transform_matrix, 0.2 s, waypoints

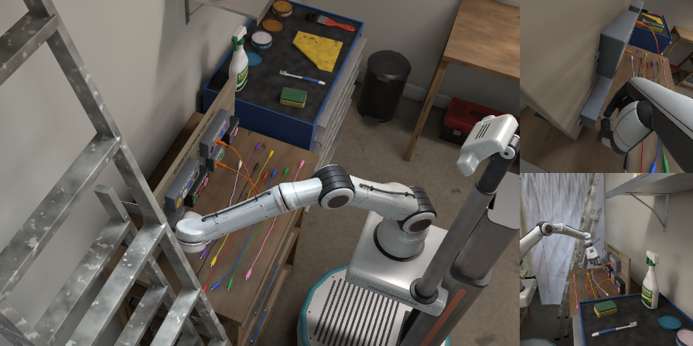R 723 323 74, 34 16 -93, 0 -99 -17, 0, tips 25 52 154, 26 77 157, 10 64 90, -14 61 80, -31 59 73. Base. Camera 177 1174 1737, 20 -58 -79, -92 -38 5
matrix: 0.939 0.003 0.343 0.723 -0.055 -0.985 0.161 0.323 0.339 -0.170 -0.925 0.074; gripper: 0.000; thumb: 0.025 0.052 0.154; index: 0.026 0.077 0.157; middle: 0.010 0.064 0.090; ring: -0.014 0.061 0.080; little: -0.031 0.059 0.073
base: 0.000 0.000 0.000

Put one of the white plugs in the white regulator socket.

matrix: 0.938 0.004 0.346 0.727 -0.055 -0.985 0.161 0.321 0.342 -0.170 -0.924 0.071; thumb: 0.031 0.082 0.136; index: 0.032 0.050 0.139; middle: 0.009 0.064 0.089; ring: -0.015 0.061 0.079; little: -0.031 0.060 0.072
